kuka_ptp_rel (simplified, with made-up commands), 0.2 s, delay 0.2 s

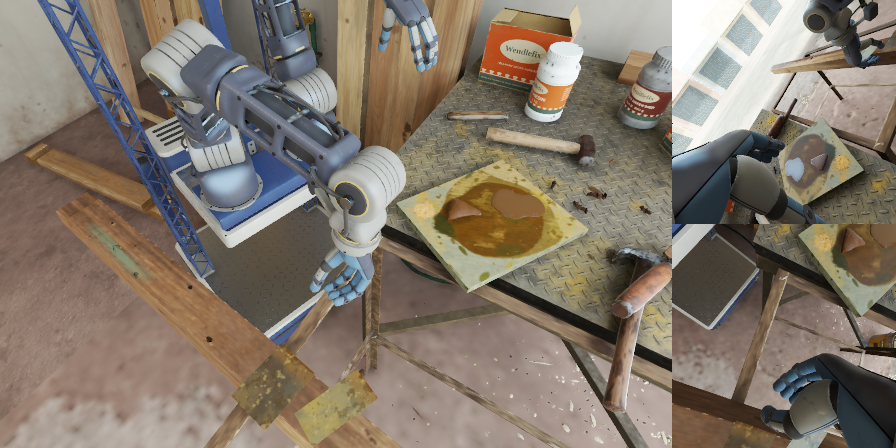R joints 22 33 34 79 -28 80 -59, 692 -199 140, -21 -71 -67, 18 65 -74, 20, tips 13 24 104, 18 56 105, 3 58 105, -10 59 102. L joints 2 -24 -2 110 2 57 -5, 508 145 325, 0 0 -100, -100 0 0, 81, tips 13 10 103, 18 -89 104, 3 -89 105, -11 -90 102. Torso joints 368. Camera 981 -374 679, -53 38 -76, 64 77 -6

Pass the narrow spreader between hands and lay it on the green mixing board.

R: PTP_REL {A1 -7.52, A2 8.15, A3 -4.31, A4 -8.79, A5 -9.19, A6 2.44, A7 -2.44}
R: GRIP(26.4)
